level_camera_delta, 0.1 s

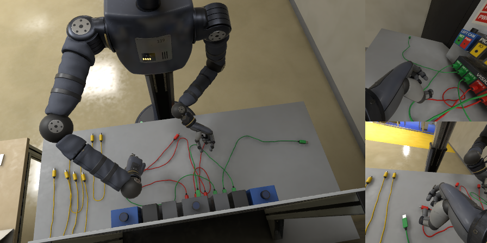R -234 1009 229, -40 92 3, 27 8 96, 13, tips 17 27 106, 17 67 108, 6 43 74, -10 40 66, -22 40 59. L 118 1050 327, 12 56 -82, -99 1 -14, 16, tips 15 -25 124, 15 -69 126, 6 -44 74, -10 -40 66, -22 -39 60. Base. Camera 1108, 1 91 41, 100 -1 0

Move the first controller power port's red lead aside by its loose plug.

R512513504504482501499t500500500i500500500m500500500r500500500l500500500 L500500500500500500501t500500500i500500500m500500499r500500500l500500500 B500500500
